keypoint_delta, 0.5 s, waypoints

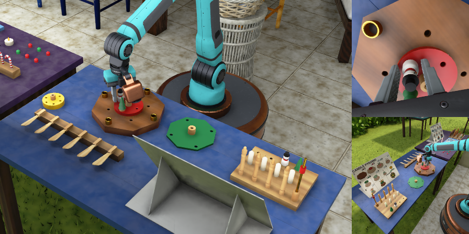R -158 1167 1584, 1 100 0, 91 -1 41, 35. Camera 1230, 3 62 78, 100 -5 0

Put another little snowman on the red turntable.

R569417442496499494502499504
